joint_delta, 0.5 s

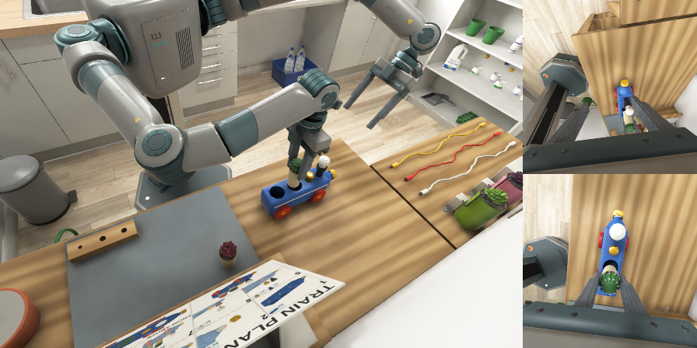R joints 84 16 -71 83 -98 106 -1, 661 -44 942, 0 0 -100, 92 -40 0, 43. L joints 117 26 -146 56 -11 82 -110, 710 235 1001, -22 -51 -83, 92 -40 0, 99. Torso joints 630. Base. Camera 844 -518 1506, -34 54 -77, 79 60 7

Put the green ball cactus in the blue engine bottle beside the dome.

R509501449490514452498494 L498500500500500499499500 T502 B500500500
